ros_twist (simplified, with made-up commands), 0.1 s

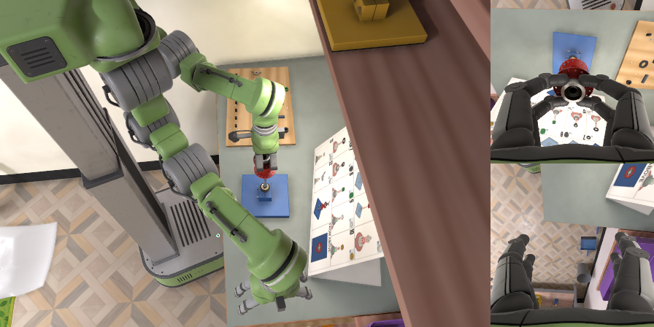R 192 -623 262, 0 0 -100, 98 -18 0, 126, tips 18 -74 147, 18 74 147, -18 74 147, -18 -74 147. L 323 -282 232, 0 0 -100, 31 95 0, 12, tips 19 15 129, 18 -13 129, -18 -11 129, -18 13 129. Base. Camera 110 -768 1062, 16 51 -85, 92 -38 -5

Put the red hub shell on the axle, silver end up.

right_twist: {linear: {x: 0.000, y: 0.000, z: 0.000}, angular: {x: 0.00, y: 0.00, z: 0.00}}
right_gripper: {position: 0.126}
right_thumb: {thumb_x: 0.000, thumb_y: 0.000, thumb_z: 0.000}
right_index: {index_x: 0.000, index_y: 0.000, index_z: 0.000}
right_middle: {middle_x: 0.000, middle_y: 0.000, middle_z: 0.000}
right_ring: {ring_x: 0.000, ring_y: 0.000, ring_z: 0.000}
left_twist: {linear: {x: -0.001, y: 0.000, z: -0.138}, angular: {x: 0.00, y: 0.00, z: 0.00}}
left_gripper: {position: 0.000}
left_thumb: {thumb_x: 0.000, thumb_y: 0.000, thumb_z: 0.000}
left_index: {index_x: 0.000, index_y: 0.000, index_z: 0.000}
left_middle: {middle_x: 0.000, middle_y: 0.000, middle_z: 0.000}
left_ring: {ring_x: 0.000, ring_y: 0.000, ring_z: 0.000}
cmd_vel: {linear: {x: 0.000, y: 0.000}, angular: {z: 0.00}}
